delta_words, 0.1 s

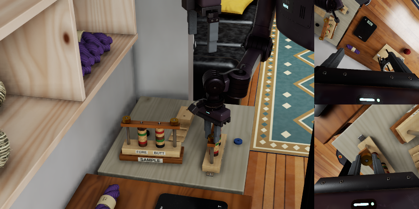R 152 877 1272, 0 100 0, -68 0 73, 27. L 91 416 1022, 0 100 0, 30 0 -95, 110. Base. Camera 1014, -2 50 86, 100 4 0

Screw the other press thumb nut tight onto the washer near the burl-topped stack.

R right 1 down 1 cw 24 close 27 L right 0 B500500500
